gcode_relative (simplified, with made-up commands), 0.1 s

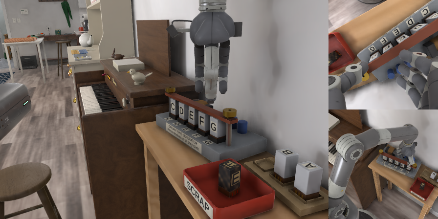R 632 -17 963, 0 0 -100, 30 95 0, 60, tips 0 -42 176, 30 40 178, 0 41 178, -30 40 178. Camera 436 -642 1130, 12 94 -32, 99 -14 -4

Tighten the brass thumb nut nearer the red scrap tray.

G91 G1 X4.0 Y-11.4 Z0.0 A0.0 B0.0 C10.0 S60.3
